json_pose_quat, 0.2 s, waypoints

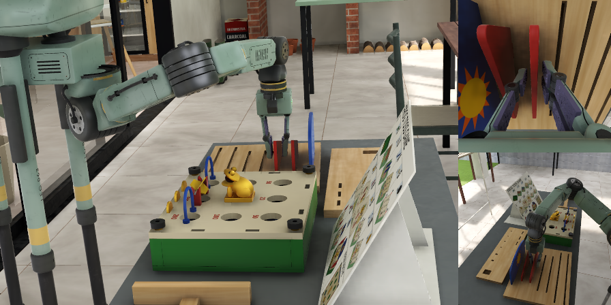R 623 156 62, 0 0 -100, -100 -6 0, 24. Base. Camera 876 -1640 611, -20 94 -29, 98 18 -7
{"arm": {"position": [0.623, 0.156, 0.062], "rotation": [0.000, -0.727, 0.687, -0.001], "gripper": 0.024}, "base": [0.000, 0.000, 0.000]}

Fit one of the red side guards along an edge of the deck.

{"arm": {"position": [0.623, 0.156, 0.063], "rotation": [0.004, -0.727, 0.687, 0.001], "gripper": 0.000}}
